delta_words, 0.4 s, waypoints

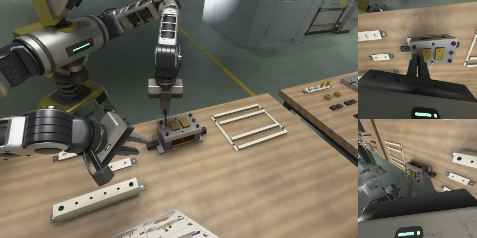R -74 389 290, 56 71 44, -55 71 -44, 28. L -16 458 506, 1 100 0, 100 -1 10, 5. Base. Camera 627, 5 70 71, 100 -8 0

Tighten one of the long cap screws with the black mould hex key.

R right 0 L left 11 down 11 ccw 9 close 5 B500500500
